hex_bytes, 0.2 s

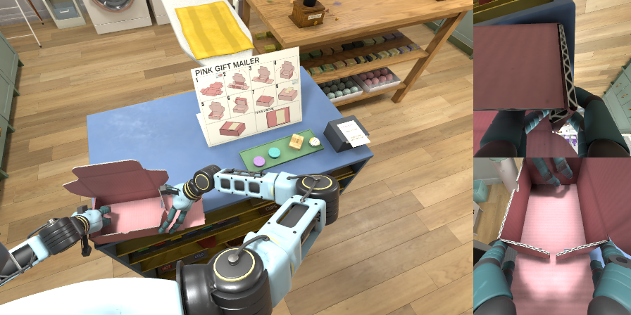R -218 795 325, -68 72 -14, -21 0 98, 112, tips 19 -72 128, 19 76 126, -19 70 129, -19 -69 129. L -428 799 309, -9 82 56, -99 -1 -14, 6, tips 19 16 133, 19 -6 131, -19 -8 129, -19 18 135. Base. Camera 1627, 2 83 56, 100 -2 0

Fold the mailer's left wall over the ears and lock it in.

80080080080080080000080080080080080080080080080080080080080D8077E07FD68180BFFF800800800800800800800800800800800800800800800
